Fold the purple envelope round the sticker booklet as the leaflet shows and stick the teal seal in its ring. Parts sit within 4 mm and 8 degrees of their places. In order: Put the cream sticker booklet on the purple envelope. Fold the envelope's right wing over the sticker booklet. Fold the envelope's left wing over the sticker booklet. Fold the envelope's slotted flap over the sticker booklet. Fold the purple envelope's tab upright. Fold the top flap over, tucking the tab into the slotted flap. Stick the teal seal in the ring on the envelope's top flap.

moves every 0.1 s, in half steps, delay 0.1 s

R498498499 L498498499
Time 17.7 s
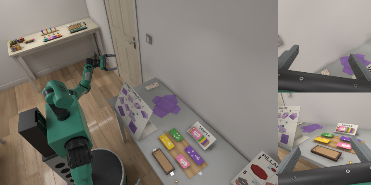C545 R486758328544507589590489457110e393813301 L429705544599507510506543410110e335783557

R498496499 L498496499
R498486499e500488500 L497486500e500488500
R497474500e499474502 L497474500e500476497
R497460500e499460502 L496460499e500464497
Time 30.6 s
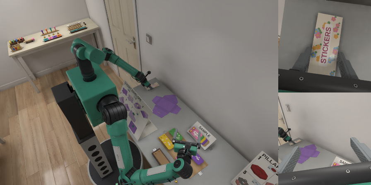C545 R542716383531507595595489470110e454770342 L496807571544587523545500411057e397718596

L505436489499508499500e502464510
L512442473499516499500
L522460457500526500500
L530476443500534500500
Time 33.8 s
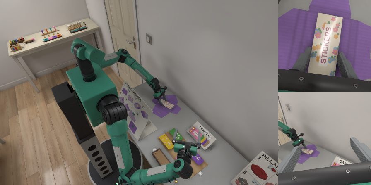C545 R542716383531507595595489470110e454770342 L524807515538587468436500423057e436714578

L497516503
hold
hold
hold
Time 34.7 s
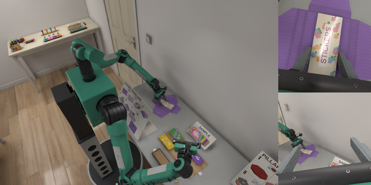C545 R544716383532507594594488469110e455770342 L524808515539586467436500423057e436715578

R539504526494512492500e510498496
R545506531494514489500e513498498 Le508500494
R550506537494516486500e516500504
R556506540491516483500e520498505
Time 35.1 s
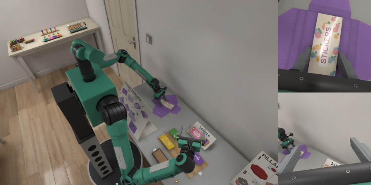C545 R552717389539508592591482463110e457770342 L524808515539586467436500423057e436714578

R559506545490518479500e521498504
R561506549490520476500e521498504
R561504552487522473500e523498505
R562500556484522468500e527496506
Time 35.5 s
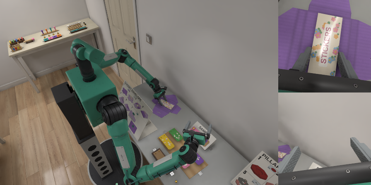C545 R564719398551508585582466454110e462770343 L524808515539586467436500423057e437714578

R558496561484522462500e530496506
R550490567481520457500e530496506
R541484573479520452500e530494506
R532476577479520447500e531494508
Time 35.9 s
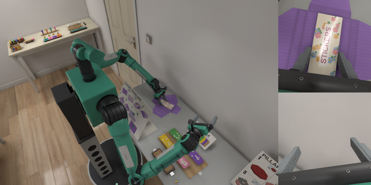C545 R577719410565502576562441448110e467769344 L524808515539586467436500423057e437714578

R518470583477518440500e531494508
R502462590474516431500e536492506
R487458592473514427500e535488503
R472460590470512424500e535486501
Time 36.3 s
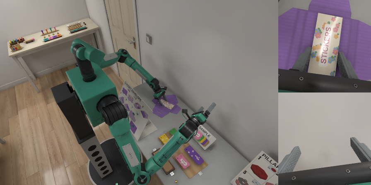C545 R581713427572485568524414455110e474767346 L524808515539586467436500423057e437714578

R461466584467510424500e535482498
R454476578464510427500e534478494
R452484570461508427500
R453492563457508426500
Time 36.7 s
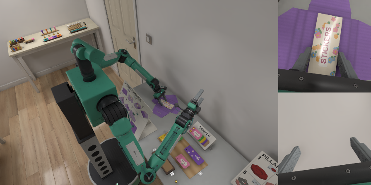C545 R574706445563464569471407477110e481765346 L524808515539586467436500423057e437714578

R460498553451510423500
R466502545447514422500
R473504537444514419500e540450472
R475506532443512415500e540446472
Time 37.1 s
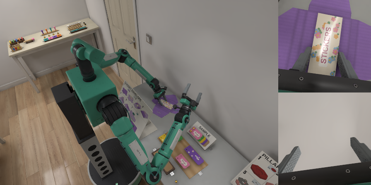C545 R566705456546458578425434509110e488757342 L524808515539586467436500423057e437714578

R478510532443510412500e542442474
R475514535444508411500e545440479
R466522542447502408500e545442485
R452534551447492408500e547448495
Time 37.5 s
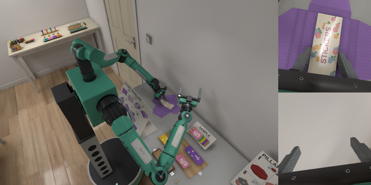C545 R561708463529469590405499530110e496746337 L524808515539586467436500423057e437714578

R439550558450482411500e545456507
R429566563451474415500e546464516
R422582561453468419500e546468522
R423594551453466422500e544472526
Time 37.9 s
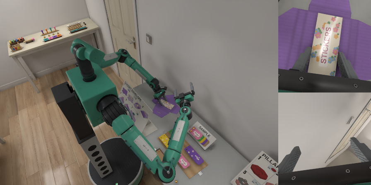C545 R549718474505492600425565509110e505737338 L524808515539586467436500423057e437714578

R432600537454464423500e542472526 L496514502
R447602521454464426500e539470526
R463602507454464429500e536470526
R479600493456466433500e535470525
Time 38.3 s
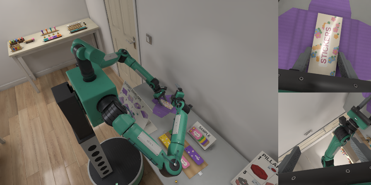C545 R536738482485528595473591469110e513731343 L524808515539586467436500423057e437714578

R494592483456468436500e532470522
R508586474456470439500e529470519
R519574468459474444500e524470518
R527566463462476447500e522472515
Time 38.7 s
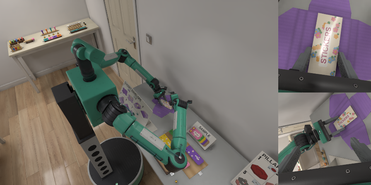C545 R534758479486563577525577441110e520725347 L524808515539586467436500423057e437714578

R534552461463476451500e520474514
R537544461464478454500e520474514
R540534464468482458500e517476514
R540526464471484461500e514478511
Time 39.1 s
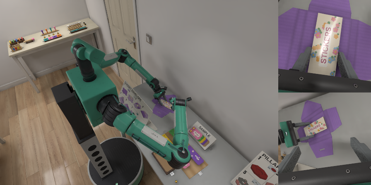C545 R541770471501583556559544432110e524719349 L524808515539586467436500423057e437714578

R537518467474488467500e512480508
R535512469475490471500e512482511
R530508474480490475500e509486508
R526504478484492479500e507488507
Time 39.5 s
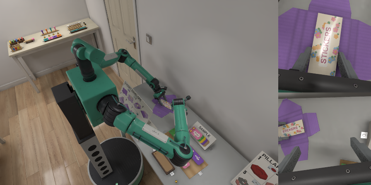C545 R550775464519590540573514433110e526714350 L524808515539586467436500423057e437714578

R521502481487494485500
R515500487490496488500
R510500493493498493500
hold
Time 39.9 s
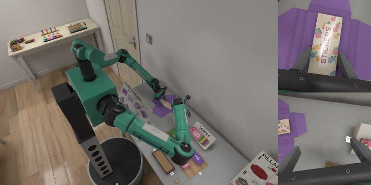C545 R555775459528591532577498436110e527712351 L524808515539586467436500423057e436714578

hold
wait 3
R496498502
hold
hold
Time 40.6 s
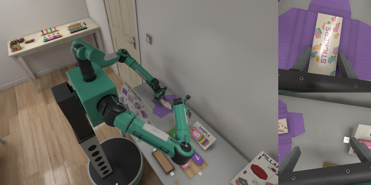C545 R555775459529591531577497436110e527712351 L524808515539586467436500423057e437714578

R500504506500500500471
R506526531
R513552556499500499460
R517568572499500499470e522542576
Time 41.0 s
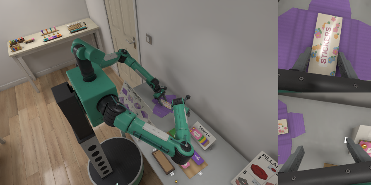C545 R556777461529591531577497436082e528714353 L524808515539586467436500423057e437714578

R517570575501500499460e517542577
R517568572e513542579
R516570568501502499491
R514576558
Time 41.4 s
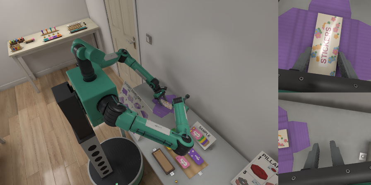C545 R559792476529591531577497437024e531723369 L524808515539586467436500423057e437714578

R510576545
R505554527
R500528508
R500512500
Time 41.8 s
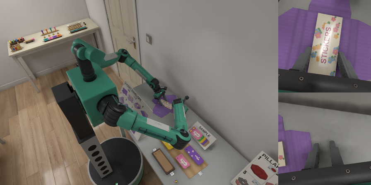C545 R562807486530590530577496436022e531731380 L524808515539586467436500423057e437714578

R499510499
R499506501
hold
hold
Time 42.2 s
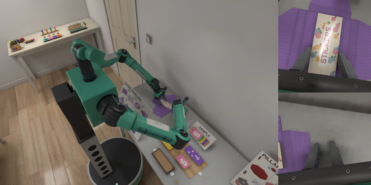C545 R562808486530590531577496436022e530732381 L524808515539586467436500423057e437714578

R490504507
R485502513
R485502513
R490500507
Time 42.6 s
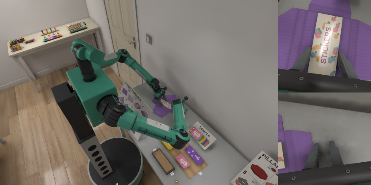C545 R560808487530590531577496436022e530732381 L524808515539586467436500423057e436714578

R494494503
R496486502
R497480503
R496478504
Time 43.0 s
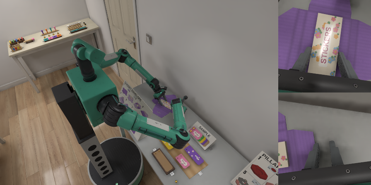C545 R560807487530590531577496436022e530732382 L524808515539586467436500423057e436714578

R493476504
R492478506
R490480507
R489480509
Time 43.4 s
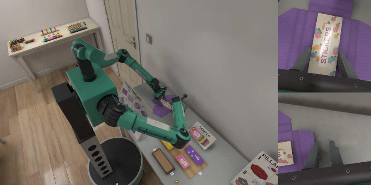C545 R559803488530590531577496436022e531731381 L524808515539586467436500423057e436714578

R485478513
R483480515500498500500e506490514
R489478509
R494480503500500503503
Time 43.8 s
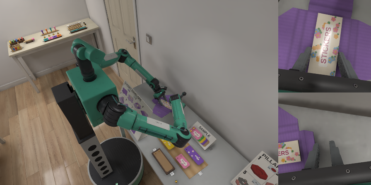C545 R556798490530590531577496436022e532729382 L524808515539586467436500423057e437714578

R496502504507500510500
R492528509515500517500
R490546507515500517500
R492546506510500512500
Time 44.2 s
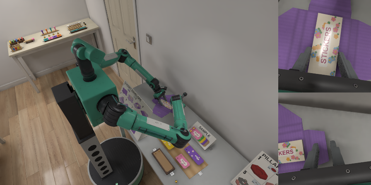C545 R555801492523590536577506436025e532729381 L524808515539586467436500423057e437714578

R490532507507500507500
R490516507504500504500
R490496507
R492486506499500499496
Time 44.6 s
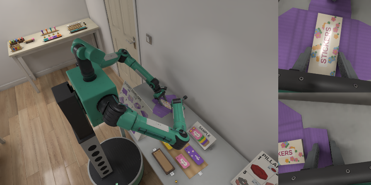C545 R554807493518590540577513437025e530733381 L524808515539586467436500423057e437714578

R492480506497500497500
R489478509496500496492
R488478510496500493500
R485482513494500492496
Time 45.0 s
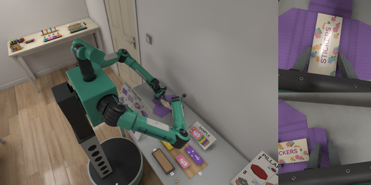C545 R552802494520590538577510437016e530732382 L524808515539586467436500423057e437714578

R478490518493500490500
R475496520488500489500
R479504516486500486500
R486506512488500486500
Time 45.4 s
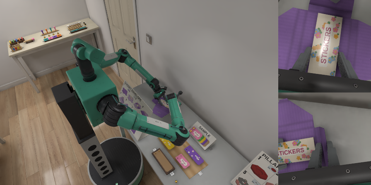C545 R548801497527591532577500436012e531733387 L524808515539586467436500423057e437714578

R493504504493500490500
hold
hold
hold
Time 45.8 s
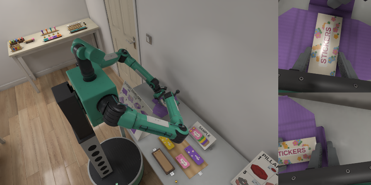C545 R547801498533590528577492436012e531733391 L524808515539586467436500423057e437714578

hold
R500498500
R501498499
hold
hold
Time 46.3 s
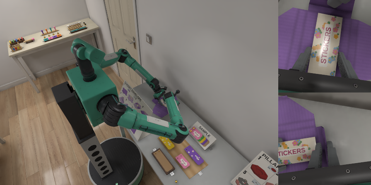C545 R547801498532590528577492436012e531733391 L524808515539586467436500423057e437714578

hold
R499500501
R499500501500500500488
hold
hold
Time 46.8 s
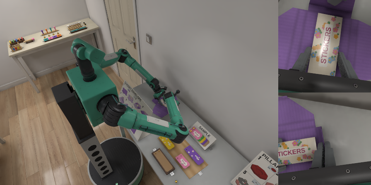C545 R547801498532590529577493436001e531733391 L524808515539586467436500423057e437714578

R501498499
hold
R499492501
R496486502
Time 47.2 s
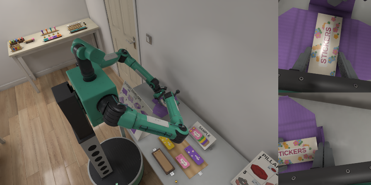C545 R547801498532590529577493436000e531734391 L524808515539586467436500423057e437714578

R492482506e506490508
R490486507
R488490510
R485494510
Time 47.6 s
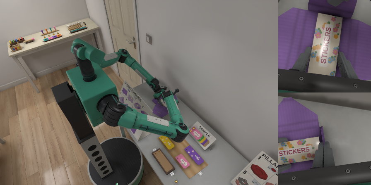C545 R545799500532590528577493436000e531732392 L524808515539586467436500423057e437714578

R486496509
R492498506500500500524
hold
hold
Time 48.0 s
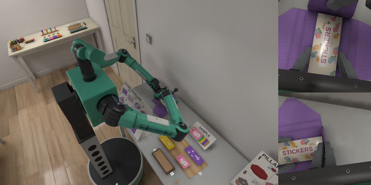C545 R544798501533590528577492436015e531733394 L524808515539586467436500423057e437714578

hold
R499500499501500501500
R497496500509500505500
R494490503516500510500
